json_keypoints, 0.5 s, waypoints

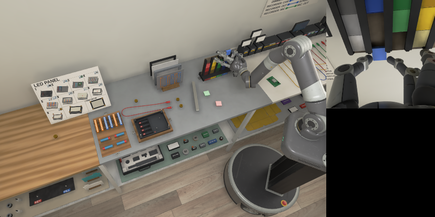R 617 -436 216, 71 -71 4, 70 71 12, 39, tips 0 -35 176, 30 110 168, 0 28 178, -30 109 168. Base. Camera 571 852 1334, 22 -50 -84, -92 -40 0
{"arm": {"points": [531.8, -351.6, 210.8, 596.0, -457.2, 212.0, 637.4, -415.4, 219.3], "thumb": [0.0, -34.6, 175.9], "index": [30.3, 109.6, 167.8], "middle": [0.0, 28.0, 178.5], "ring": [-30.3, 109.1, 168.1]}, "base": [0.0, 0.0, 0.000]}

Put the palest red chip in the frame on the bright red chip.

{"arm": {"points": [492.3, -344.2, 236.2, 571.1, -442.0, 229.7, 613.1, -379.4, 235.2], "thumb": [0.0, -40.1, 175.9], "index": [30.3, 122.7, 159.1], "middle": [0.0, 38.6, 178.5], "ring": [-30.3, 121.5, 159.6]}}
